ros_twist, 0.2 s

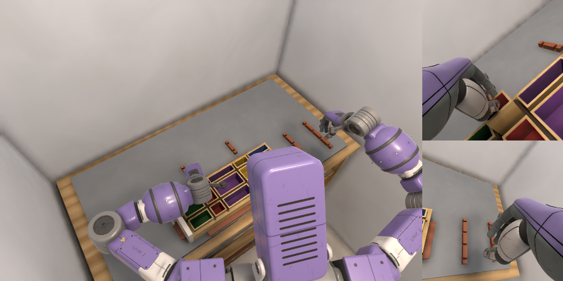R 572 -299 265, 0 0 -100, 100 0 0, 16, tips 14 34 124, 21 67 125, 4 62 125, -10 40 66. L 500 183 110, 14 -5 -99, -96 -25 -12, 0, tips 17 -45 121, 21 -60 124, 4 -55 122, -10 -40 66. Base. Camera -25 179 1104, 58 -5 -81, -8 -100 0

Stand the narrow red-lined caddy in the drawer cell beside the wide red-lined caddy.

right_twist: {linear: {x: 0.000, y: 0.000, z: 0.000}, angular: {x: 0.00, y: 0.00, z: 0.00}}
right_gripper: {position: 0.016}
right_thumb: {thumb_x: 0.000, thumb_y: 0.000, thumb_z: 0.000}
right_index: {index_x: 0.000, index_y: 0.000, index_z: 0.000}
right_middle: {middle_x: 0.000, middle_y: 0.000, middle_z: 0.000}
right_ring: {ring_x: 0.000, ring_y: 0.000, ring_z: 0.000}
left_twist: {linear: {x: -0.004, y: -0.010, z: -0.020}, angular: {x: 0.12, y: -0.07, z: 0.00}}
left_gripper: {position: 0.000}
left_thumb: {thumb_x: 0.000, thumb_y: 0.000, thumb_z: 0.000}
left_index: {index_x: 0.000, index_y: 0.000, index_z: 0.000}
left_middle: {middle_x: 0.000, middle_y: 0.000, middle_z: 0.000}
left_ring: {ring_x: 0.000, ring_y: 0.000, ring_z: 0.000}
cmd_vel: {linear: {x: 0.000, y: 0.000}, angular: {z: 0.00}}
